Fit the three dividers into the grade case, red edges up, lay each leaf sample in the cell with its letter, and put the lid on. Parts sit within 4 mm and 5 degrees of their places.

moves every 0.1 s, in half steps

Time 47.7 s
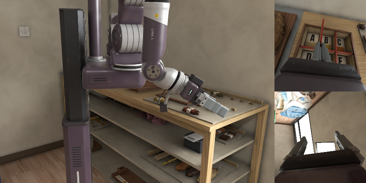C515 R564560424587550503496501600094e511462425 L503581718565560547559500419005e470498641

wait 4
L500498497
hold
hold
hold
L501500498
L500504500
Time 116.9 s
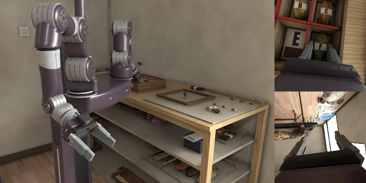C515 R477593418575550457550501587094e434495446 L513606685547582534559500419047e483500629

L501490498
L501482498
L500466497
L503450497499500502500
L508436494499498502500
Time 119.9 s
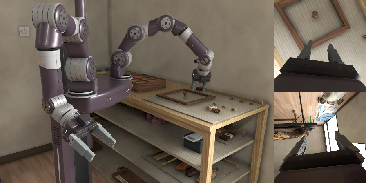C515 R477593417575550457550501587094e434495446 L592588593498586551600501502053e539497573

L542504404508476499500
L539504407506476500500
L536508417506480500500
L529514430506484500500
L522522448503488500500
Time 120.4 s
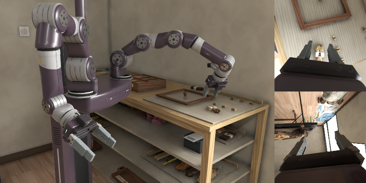C515 R477593417575550457550501587094e434495446 L602590569487582555598501521053e549516559

L516526466503490500500
L509526484
L504524498
L502514504
L500508506
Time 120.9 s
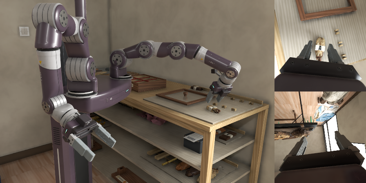C515 R477593417575550457550501587094e434495446 L604596564484581556597501526053e552528555

L500502503
hold
hold
hold
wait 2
L498498506
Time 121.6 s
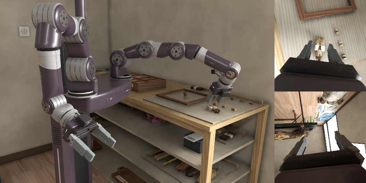C515 R477593417575550457550501587094e434495446 L604597564484581556597501526053e552528555

hold
hold
hold
L499506502500498500500
L499514502
L500526503
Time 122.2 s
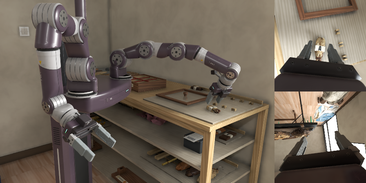C515 R477593417575550457550501587094e434495446 L604598564484581556596501526053e553529556

L500534503
L500538503500498500500
L502534501
L502524501
L499514502498500499500
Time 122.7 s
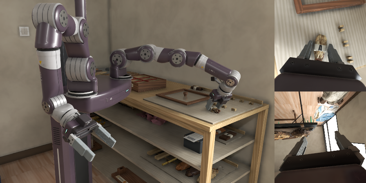C515 R477593417575550457550501587094e434495446 L604607565483581556596501527053e554537555

hold
hold
hold
L499500502500500500478
hold
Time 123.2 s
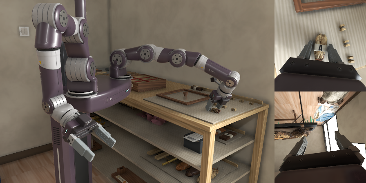C515 R477593417575550457550501587094e434495446 L604607564483582555596501528046e554537555

hold
hold
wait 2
L499490502
L499478502
L499460502
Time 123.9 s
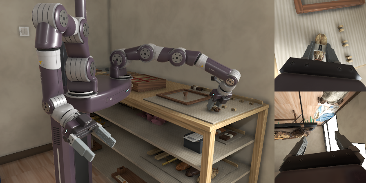C515 R477593417575550457550501587094e434495446 L604605564484582555596501527039e554536555

L497446503
L498428506
L495420512
L492422525502500501500
L487432542503500503500
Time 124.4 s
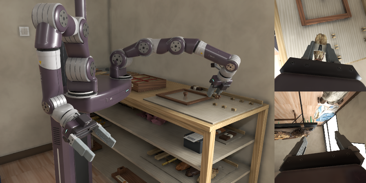C515 R477593417575550457550501587094e434495446 L604587568484581556596501527039e552522557

L481450564504500501500
L477466584504500501500
L474480599506502502500
L472490608506502502500
L469496611507502501500
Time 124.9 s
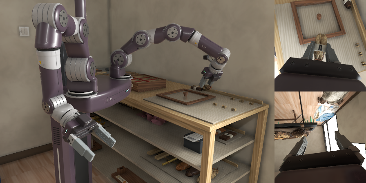C515 R477593417575550457549501587094e434495446 L597581591483579559597501526039e547506568

L468496613507504501500
L468496613509504502500
L470496612
L470496612507502501500
L468496613507504501500
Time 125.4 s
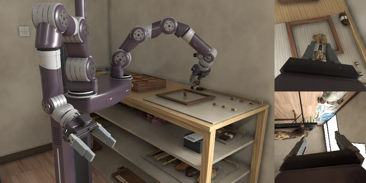C515 R478593417575550457549501587094e434495446 L589580619484575564597501523039e542498582

L465496610507506501500
L463496609506508502500
L460498609504510501500
L460498609504510501500
L456498608504512501500
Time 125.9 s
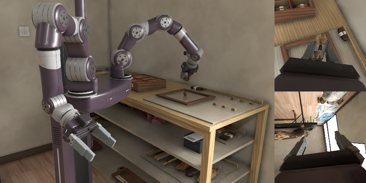C515 R477593418575550457549501587094e434495446 L580580647488573568599501516039e536494595

L455498606503514500500
L451498604501518498500
L448498601501520498500
L445498599501522498500
L444500597500522500500
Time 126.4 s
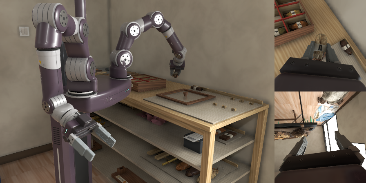C515 R477593418575550457549501587094e434495446 L567580673501572569600500499039e525490608

L442500596499524502500
L441500595499526502500
L436502591497530500500
L433502588497532500500
L430500585496534502500
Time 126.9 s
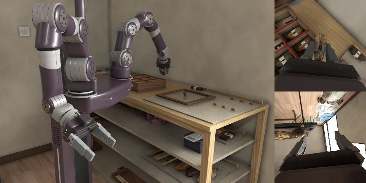C515 R477593418575550457549501587094e434495446 L551580696517574565596501474039e512488620

L429500584496534502500
L427502583494536500500
L427502580495536503500
L426502579495536503500
L427502580495536503500
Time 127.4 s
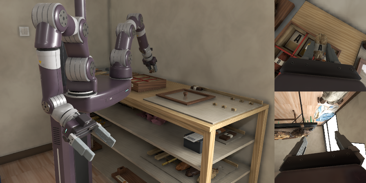C515 R477593418575550457549501587094e434495446 L533581717535578552583500444039e498490635

L426502579495536503500
L426502576496536505500
L432508568498532506500
L441514558499528504500
L457520542499520502500
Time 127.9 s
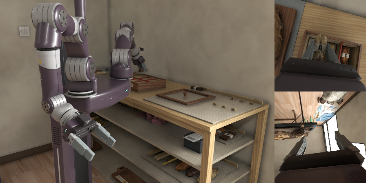C515 R477593418575550457549501587094e434495446 L515584735545581537563500422039e485503651

L469524529499514502500
L484524515
L495520506502504501500
L502514501
L501506498
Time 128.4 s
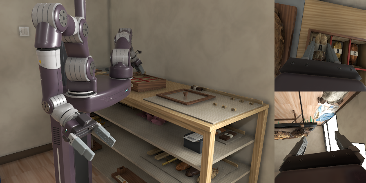C515 R477593418575550457549501587094e434495446 L512589738546582534559500419039e482512656

hold
L503498497500498500490
hold
L501498498500500500500
hold
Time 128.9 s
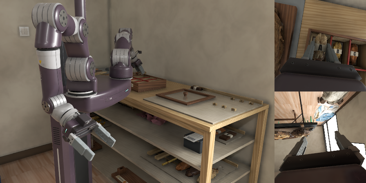C515 R477593418575550457550501587094e434495446 L512590738546582534559500419039e483512656

L500498497
hold
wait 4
L502498494
hold
hold
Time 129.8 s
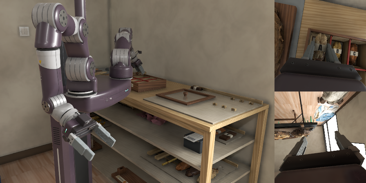C515 R477593418575550457550501587094e434495446 L513590738546582534559500419039e483511656

hold
L501504498
L501512498
L501526498498500499500
L501538498
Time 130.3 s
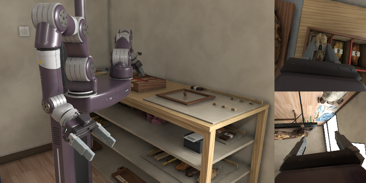C515 R477593418575550457550501587094e434495446 L513594737547582533559499419039e483513657

L501548498
L500552497
L500542497
L500530497
L501518498
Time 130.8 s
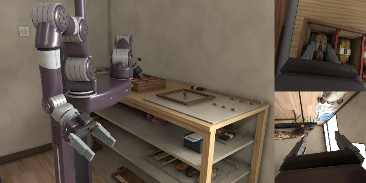C515 R477593418575550457550501587094e434495446 L513605737547582533559499419039e483521659

L501508498
L501500498
hold
hold
L500498497500502500510
L500498497500502500509
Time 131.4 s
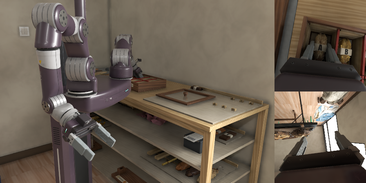C515 R477593418575550457550501587094e434495446 L513606737547582533559499419049e482522659

L501498498
L501498498
L501492498
L501480498
L501458498
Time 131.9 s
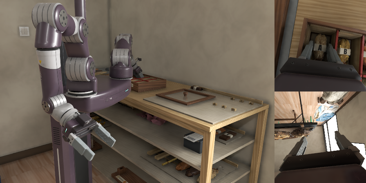C515 R477593418575550457550501587094e434495446 L513603737547582533559499419048e482521659

L500434497
L500422497
L500420497
L500436497
L501458498
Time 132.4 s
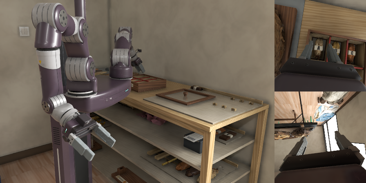C515 R477593418575550457550501587094e434495446 L512586737547582533559499419048e482510656

L501480498
L501490498
L501496498
hold
hold
L496498499 B500500499
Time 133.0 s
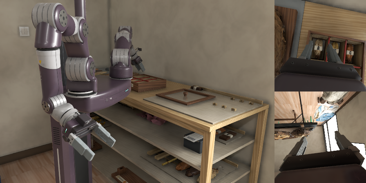C515 R477593418575550457550501587094e434495446 L513584737547582533559499419048e482509655

L489498501500498500500 B501501497
L476498503500496500500 B502502493
L463498505500494500500 B503503489
L454498507500494500500 B503503486
L445498508500494500500 B504504483
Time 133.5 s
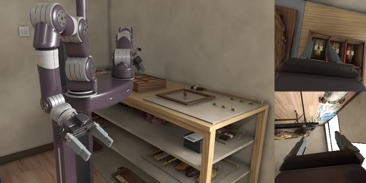C515 R474593418574550454552501585094e432495447 L512584737547582533559499419048e483509655

L435498510500492500500 B504504480
L431498512502492501500 B505505478
L428498512502492501500 B505505478
L428498512500490500500 B506506478
L430500510499490502500 B505505478
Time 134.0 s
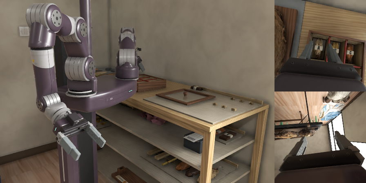C515 R468593417570550448559501581094e428495450 L512584738547582533559499419048e486511654

L433500510499492502500 B505505478
L437498508500492500500 B505505480
L445496508502492501500 B504504483
L457498507502494501500 B503503486
L466498505500496500500 B503503489
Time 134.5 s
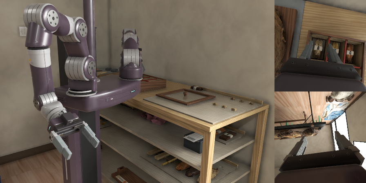C515 R462593417566550444564501577094e425495453 L513584737547582533559499419048e489513654

L476498503 B502502492
L492498501500498500500
hold
hold
L501498496
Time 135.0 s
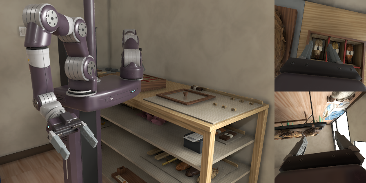C515 R461593417566550443565501576094e424495453 L513584737547582533559499419048e489514654

hold
hold
hold
B501501497
B503503486
B507507470
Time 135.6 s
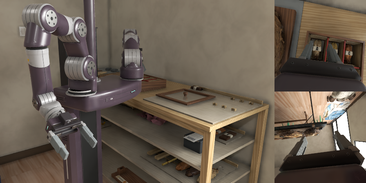C515 R460593417565550442566501575094e423495454 L516584736548582532558498418048e492513653

B512511453
B516514440
B517515433
B517515433
B515513438
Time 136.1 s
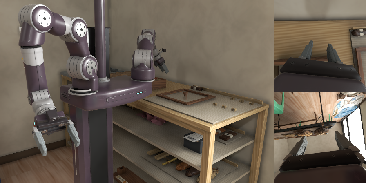C515 R444593421552550430580501560094e415495464 L564584721553582522540499408048e523513645

B513511449
B509508465
B504504483
hold
hold
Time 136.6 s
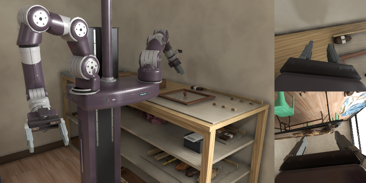C515 R435593423544550425586501551094e411495470 L587584709555582516529499404048e538513638

hold
hold
hold
L503498497500496500500
L504498495501492498500
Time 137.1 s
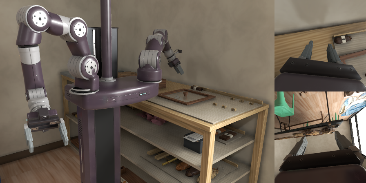C515 R435593423544550425586501551094e411495469 L587584709555582516530498405048e538513637

L508498491501486496500
L513498488502480494500
L519500485504472493500
L520500483505466491503
L521500482507464492500
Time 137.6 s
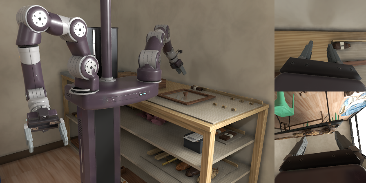C515 R435593423544550425586501551094e411495469 L591585707555578530549499413051e540506632

L520500480505462494500
L520502480505462494500
L519502482505462494500
L519502482507462495500
L518502479505462497500
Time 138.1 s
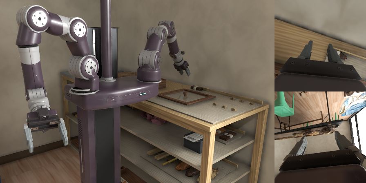C515 R434593423544550425586501551094e411495470 L595586703545573551576499435051e546501624

L518502479505462497500
L518502479504460498500
L517504478504460498500
L517504478503460500503
L517502478503462500500
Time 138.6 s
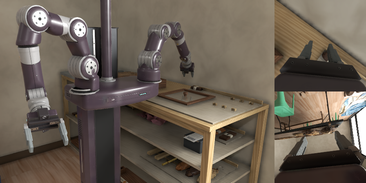C515 R434593423544550425586501551094e411495470 L600587698525570566594499465054e554503615

L518504476502462501500
L518504476500462500500
L518504476499460502500
L515504476497460500500
L515504473494462500500
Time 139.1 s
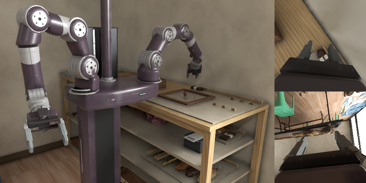C515 R435593423544550425586501551094e411495470 L604588692500571570600500500054e565505612

L515504473494462500500
L515506473493462499500
L515506473491462498500
L515506473490462499500
L517506472491462498500
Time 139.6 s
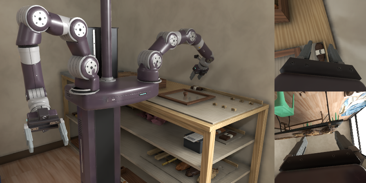C515 R435593423544550425586501551094e411495470 L608590685478576561594500533054e574513611

L517508472491462498500
L515512473491466495500
L513516477493470496500
L510522482495476496500
L506526487497484497500
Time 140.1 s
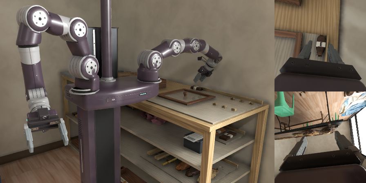C515 R435593423544550425586501551094e411495470 L612594679465581547581501559054e580526613

L502526491498492499500
L501522496500496500500
L500514497
L498506499
L500500500
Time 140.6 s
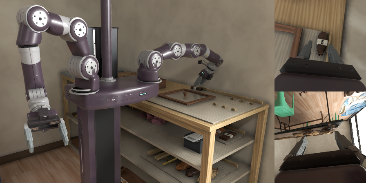C515 R435593423544550425586501551094e411495470 L613599678463581545578501563054e582532613

hold
hold
L493500502500500497500
L485504505
L472508510501502496500
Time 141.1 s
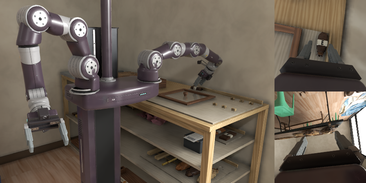C515 R435593423544550425586501551094e411495470 L612600679464582545578500563054e581531613

L467510513504502495500
L472506510504502495500
L483504504
L492500501500500497500
hold
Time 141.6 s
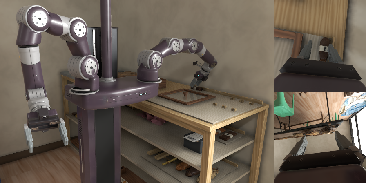C515 R435593423544550425586501551094e411495470 L606602681467582547579496562054e577525614

hold
L498498499
hold
L498502499
L498504499
L498506499
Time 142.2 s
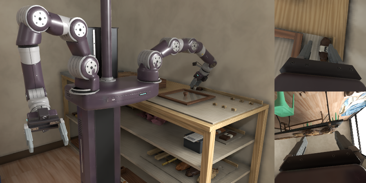C515 R435593423544550425586501551094e411495470 L606603681467582547579496562054e577525615

L500504500
L498506499
L500498497
hold
L500498500
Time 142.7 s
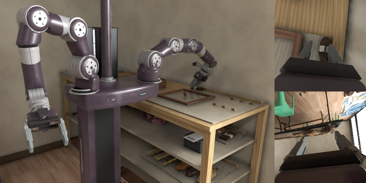C515 R435593423544550425586501551094e411495470 L606603681467582547579496562054e577525615

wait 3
L500500497
hold
L495500496
L491500492
L486500488
